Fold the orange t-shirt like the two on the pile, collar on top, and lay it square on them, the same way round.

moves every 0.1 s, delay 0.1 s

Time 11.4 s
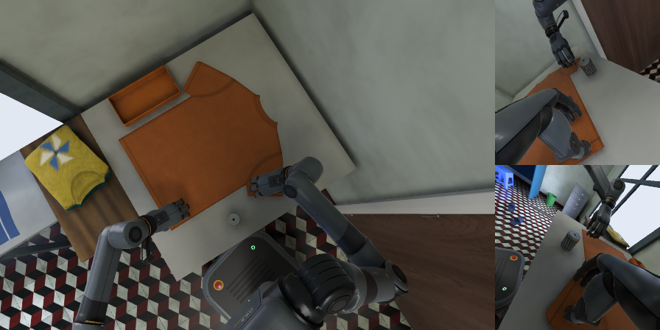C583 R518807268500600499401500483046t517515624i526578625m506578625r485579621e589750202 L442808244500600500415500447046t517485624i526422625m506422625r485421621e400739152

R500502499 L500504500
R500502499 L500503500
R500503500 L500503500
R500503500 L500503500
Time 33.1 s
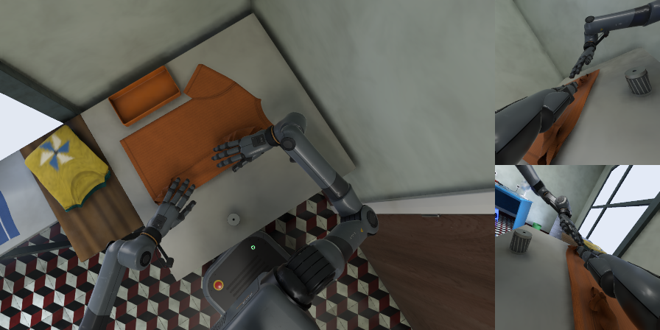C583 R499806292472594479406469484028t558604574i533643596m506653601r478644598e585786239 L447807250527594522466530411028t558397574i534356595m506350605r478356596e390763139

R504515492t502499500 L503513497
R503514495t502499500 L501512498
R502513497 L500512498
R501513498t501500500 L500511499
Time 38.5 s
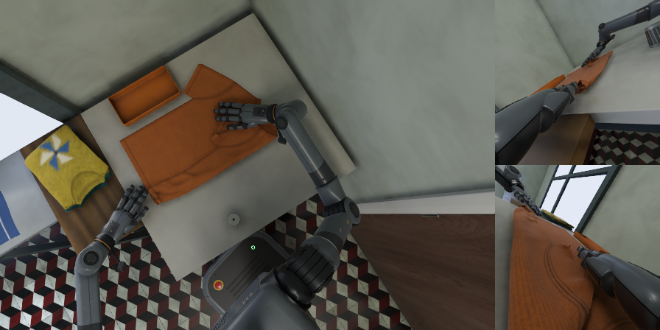C583 R496822328463593495409466525029t558603574i533643596m506653601r478644598e573791246 L405823247529593525468533411028t558397574i534356595m506349604r478356596e397774130

R500499512501506500500 L488499499
R501499510501506500500 L489498499
R501498510500505500500 L490497500
R501492511 L491492500
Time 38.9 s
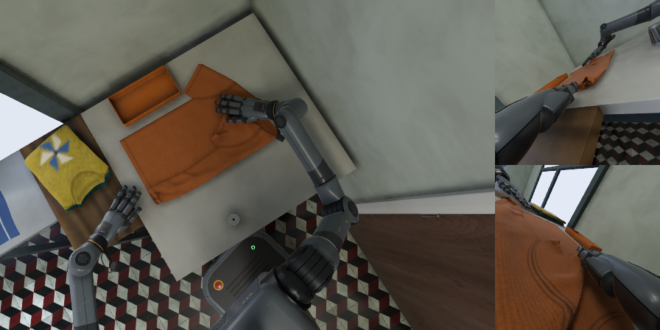C583 R496822333463593498412465533029t558603574i533643596m506653601r478644598e572791247 L400822246528593525468533411028t558397574i534356595m506349604r478356596e396774131

R500486511 L492485500
R500479508 L494478500
R501476505 L497476500
R500484502 L499484499
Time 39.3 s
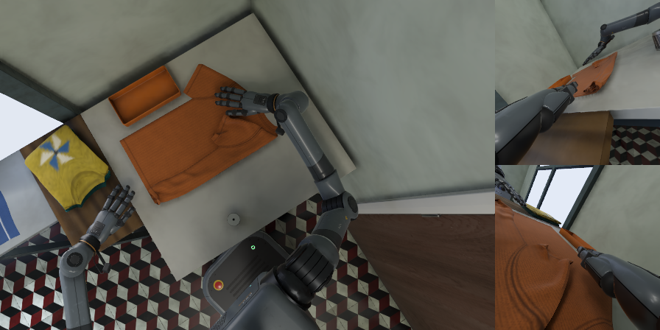C583 R496815337463593499412465534029t558603574i533643596m506653601r478644598e571789251 L397815247528593525468533411028t558397574i534356595m506349604r478356596e394771131

hold
hold
R500500500 L500500501
R500499500500501499500 L500499501
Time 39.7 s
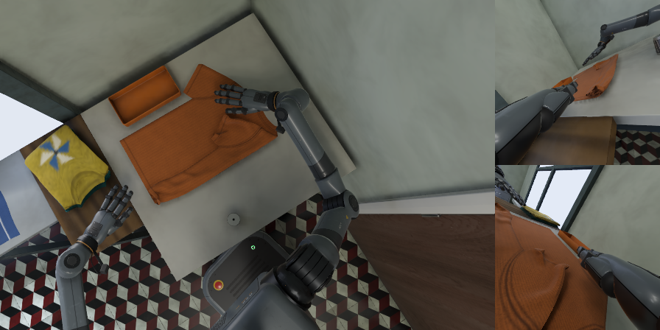C583 R496812337463593499412465534029t558603574i533643596m506653601r478644598e571788252 L397813246528593525468533411028t558397574i534356595m506349604r478356596e393769130

R499496500500501498500 L501496502499498501500
R497493501500501497500 L501493503498495502500
R496490502500502496500 L502490505497493502500
R494489502500502496500 L503488508496492502500
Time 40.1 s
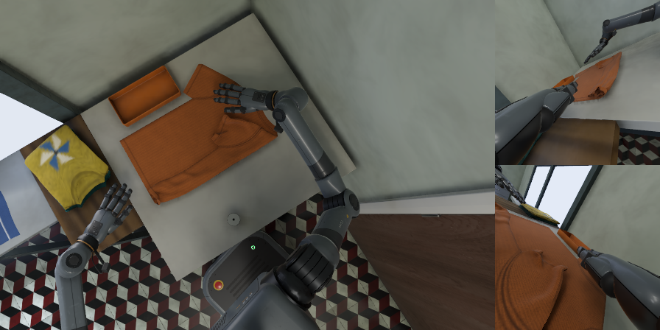C583 R495810338466594499412469535029t558603574i533643596m506653601r478644598e572787253 L397811248525594524472531409028t558397574i534356595m506349604r478356596e392767130

R492488503500502495500 L504486511495490503500
R491487504500503494500 L505486514494489503500
R488485506500503493500 L506485517494489503500
R487486506500503494500 L506486519495489503500
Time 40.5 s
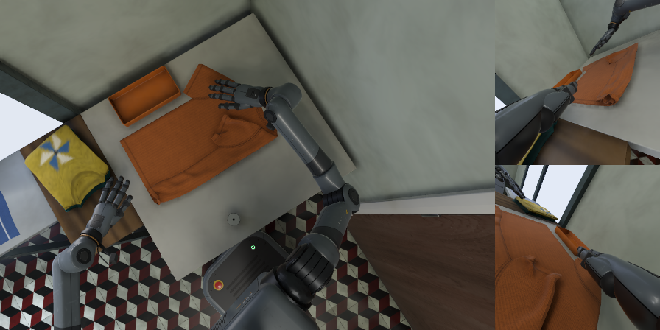C583 R492805339474597500411476539029t558603574i533643596m506653601r478644598e571785257 L399805253518596519485522404028t558397574i534356595m506349604r478356596e389758133

R490490505500502495500 L504489515496491503500
R493495503500502497500 L503493510498494502500
R495496503500501498500 L506495509499497501500e497483511
R494496502500501498500 L507495509498498500500e495466516
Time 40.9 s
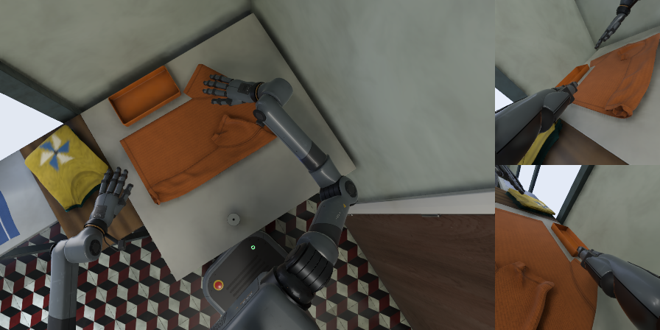C583 R488801341481598500411482542029t558603574i533643596m506653601r478644598e569781262 L401801259513598516496517401028t558397574i534356595m506349604r478356596e386750140

R495497503 L506496508498497500500e496451519
R496497503500501498500e498498501 L509497509498498500500e501443524
R495495503500501498500e495495506 L503495508498497501500e508436529
R490495505500501496500 L499494514497492503500e518431538
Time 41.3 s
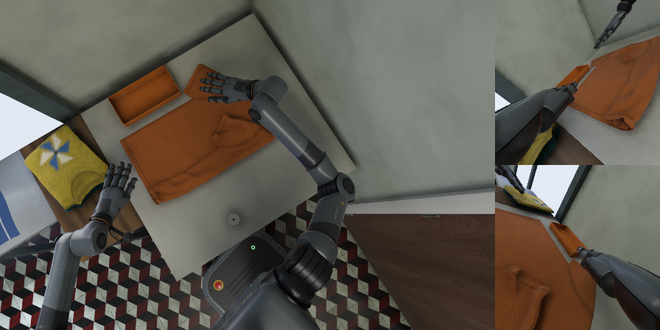C583 R486799342484599500411485544029t558603574i533643596m506653601r478644598e567780264 L405800263512598513499513401028t558397574i534356595m506349604r478356596e385730148

R484492510500502494500 L502491523495488503500e533431553
R480491512500503494500 L506491530494488504500e544441558
R480492512500503494500 L506491532494488505500e549456555
R480492511500503494500 L509492531495490504500e549470548
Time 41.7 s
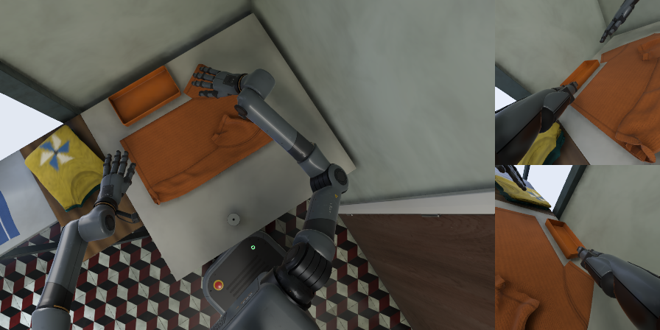C583 R479796347492600500412493547029t558603574i533643596m506653601r478644598e561776270 L405796273506600507515506401028t558397574i534356595m506349604r478356596e398703169

R482493510501503495500 L509494528496491503500e545483540
R483495509501502496500 L509496525496492503500e540491534
R486497508500501497500 L508498521497495502500e530498525
R491498505500501498500 L506499514
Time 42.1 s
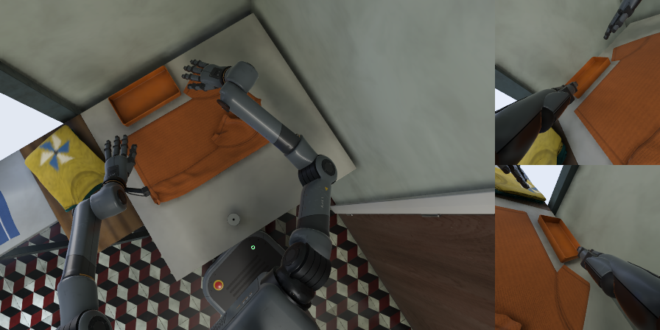C583 R472794351499600500413499550029t558603574i533643596m506653601r478644598e552772276 L408793284501600501528501404028t558397574i534356595m506349604r478356596e417694186

L503501505499500500500
R499498499
hold
hold
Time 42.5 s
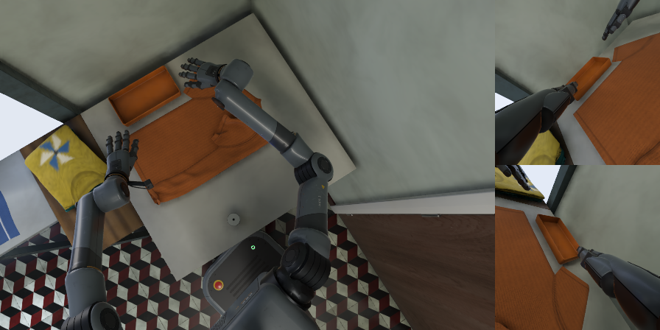C583 R470793352500600500414500551029t558603574i533643596m506653601r478644598e549771278 L409793287501600500529500404028t558397574i534356595m506349604r478356596e421695190

hold
Li500502502m500499498
Lt514511507i499508509m500503503r500501502
Lt523538524i498519518m500515511r501507508
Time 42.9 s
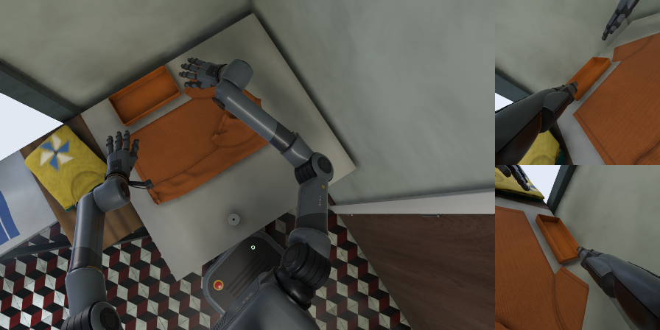C583 R470793352500600500414500551029t558603574i533643596m506653601r478644598e549771278 L409793287501600500529500404027t558397574i533357597m506350605r478356596e421695190

Lt509568541i497527522m500529516r502518516
Lt470587543i497526517m500533514r502523517
Lt445577526i498520511m500527507r502521513
Lt449549508r502517508
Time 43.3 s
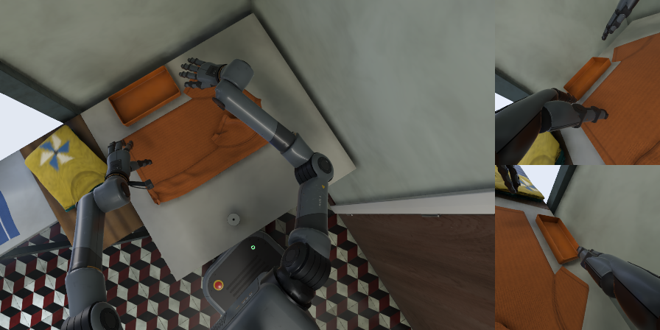C583 R471793352500600500414500551029t558603574i533643596m506653601r478644598e549771278 L409793287501600500529500404073t560476621i530389621m506383623r480376614e421695190

Lt471525498r501514505
Lt487511497
Ri500499501
Rt514489507i499493507m500496504r500499500
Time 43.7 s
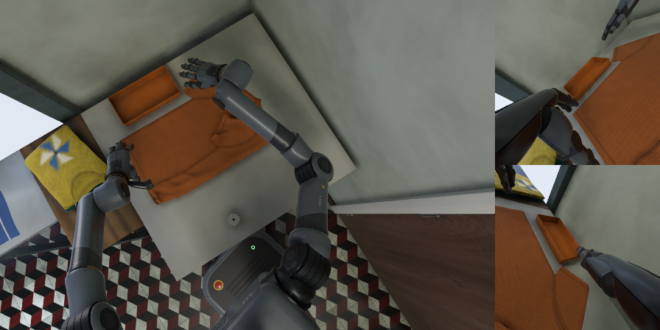C583 R471793352500600500414500551029t558603574i533643596m506653601r478644598e549771278 L409793287501600500529500404096t519512622i529394623m506393624r482393620e421695190

Rt523462524i498485515m500485513r501493507
Rt509432541i497476520m500469519r501487512
Rt470413543i497476517m500466517r503471520
Rt444422527i498482511m500471510r502478514
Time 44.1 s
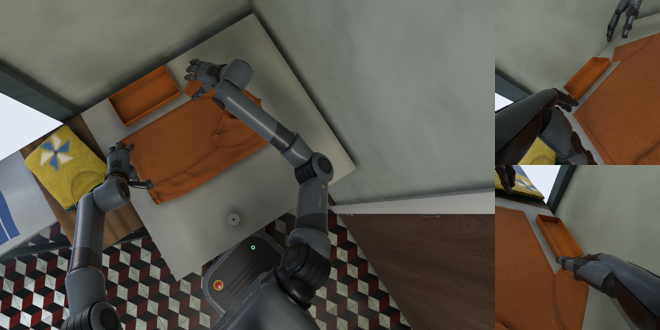C583 R471793352500600500414500551056t577554606i531623614m506629618r479634607e549771278 L409793287501600500529500404096t517513622i529394623m506393624r482393621e421695190

Rt449450508i499487507r502483509
Rt471475497r501489504
Rt487490497
hold
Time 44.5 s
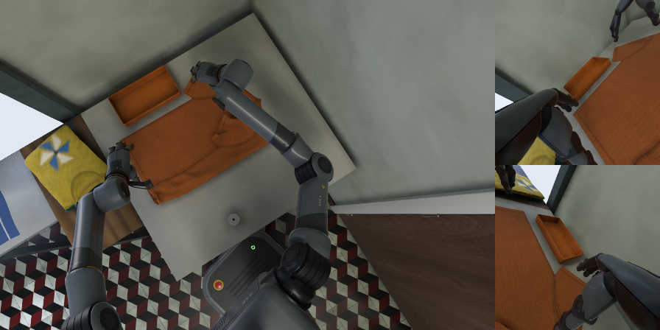C583 R471793352500600500414500551096t521490623i529607623m506608625r482609620e549771278 L409793287501600500529500404096t517513622i529394623m506393624r482393621e421695190

hold
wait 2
L502499502501501500500
L509499508503503499500
L517498516506505499500
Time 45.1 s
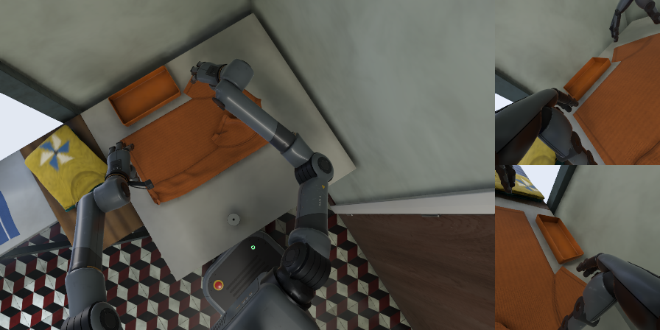C583 R471793352500600500414500551096t517487622i529606623m506608625r482607621e549771278 L409793287501600501528500404096t517513622i529394623m506393624r482393621e421695190

L525496523509507499500
L530493530512508499500
L533489535515508499500
L532483538517507499500
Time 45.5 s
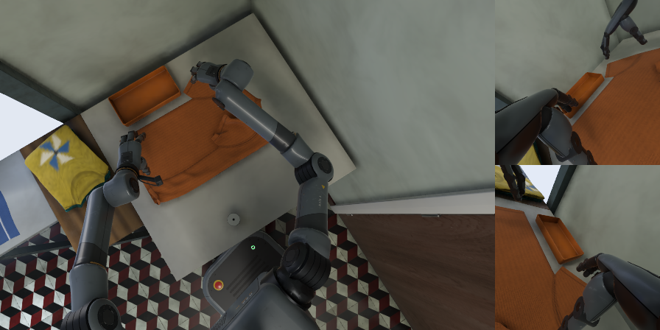C583 R470793352500600500414500551096t517487622i529606623m506608625r482607621e549771278 L420791297503599513519512403096t517513622i529394623m506393624r482393621e419700192

L528478539518505500500e491525504
L521474537518501501500e489528503
L507474532516495503500e488531502
L495474528514490503500e489534502
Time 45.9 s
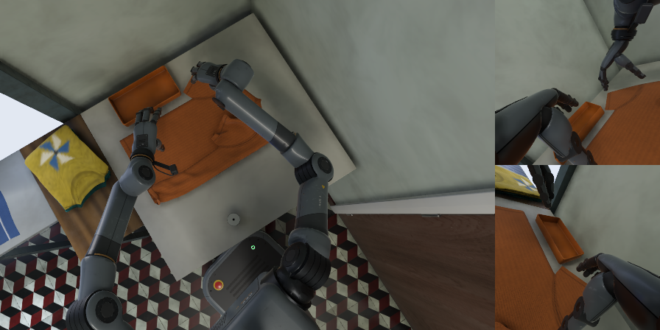C583 R471794352500600500414500551096t517487622i529606623m506608625r482607621e549771278 L432782315505593537512536408096t517513622i529394623m506393624r482393621e417710194

L482481520509487503500e490535500
L471489511503485503500e491535499
L463498502497484502500e492536498
L461509492491485500500e493533497
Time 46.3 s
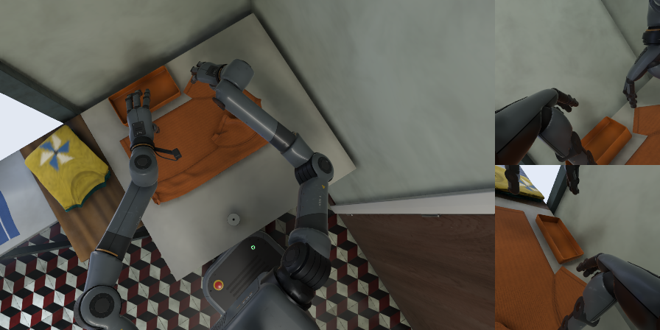C583 R471793352500600500414500551096t517487622i529606623m506608625r482607621e549771278 L425774324493587548526548416096t517513622i529394623m506393624r482393621e413723195

L462519484487486498500e495530497
L466525479484489496500e497529497
L472528476482493495500e498525495
L479529475482497494500e499522496
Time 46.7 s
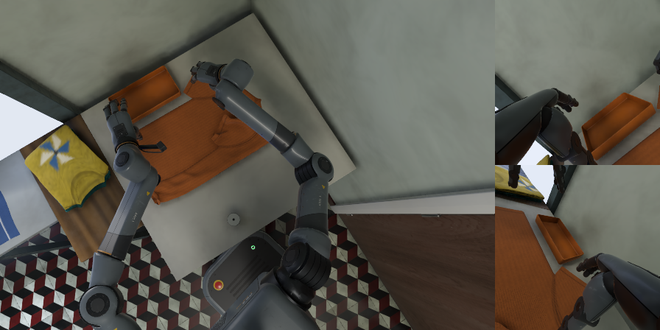C583 R470793352500600500414500551096t517487622i529606623m506608625r482607621e549770278 L409781318488595529543532416096t517513622i529394623m506393624r482393621e410737193

L486526476484499493500e499517496
L491522478487500494500e499514496
L494516483491501495500e499511497
L496510489494501496500e500507498
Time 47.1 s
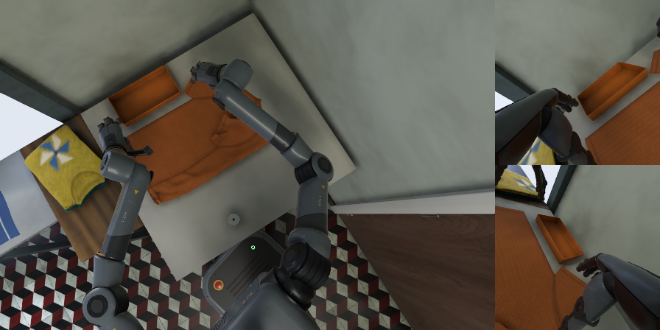C583 R470793352500600500414500551096t517487622i529606623m506608625r482607621e549771278 L402792307497600506547507412096t517513622i529394623m506393624r482393621e410745191

L498505495
L500501499499500500500
hold
hold
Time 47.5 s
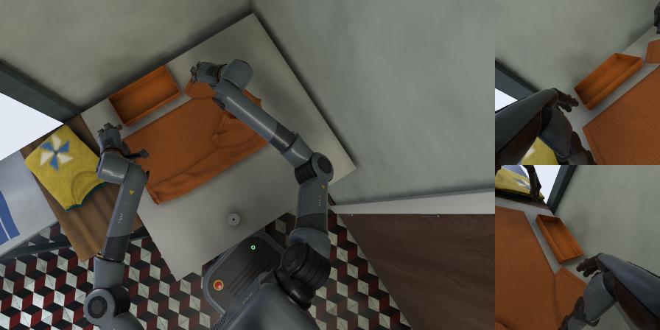C583 R470793352500600500414500551096t517487622i529606623m506608625r482607621e549771278 L401795304500600500546500411096t517513622i529394623m506393624r482393621e410747191

R498500501t500505502i499489502m500494500r501494500 Lt500495501i499505501m500506500r501507500
R497500503t500511502i498484502m500488500r501489500 L500499500t499489502i499511501m500512500r501512500
R496500504i499485501m500489500r501488500 Lt499489501i499511501m500512500r501513500
R495500505t500510500i499489500m500489500r501488500 Lt500488500i499512500m500512500r501513500
